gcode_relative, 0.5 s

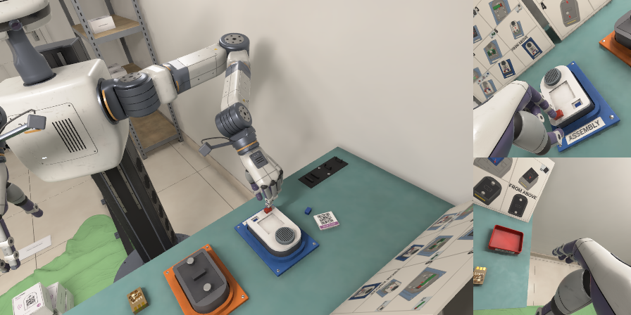R 450 36 267, 0 0 -100, 100 0 0, 96, tips 15 -12 123, 21 106 124, 4 106 125, -13 107 122, -28 104 102. L 306 487 69, 0 -1 -100, -90 -43 0, 9, tips 14 -29 124, 15 -64 125, 6 -43 73, -10 -40 66, -21 -39 60. Base. Camera 864 425 631, -81 2 -59, 15 97 -17

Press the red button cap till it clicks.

T2 G91 G1 X0.1 Y0.2 Z-9.7 A0.2 B0.1 C-0.1 S9.3
T2 M100 (index) 0.5 -1.1 0.9
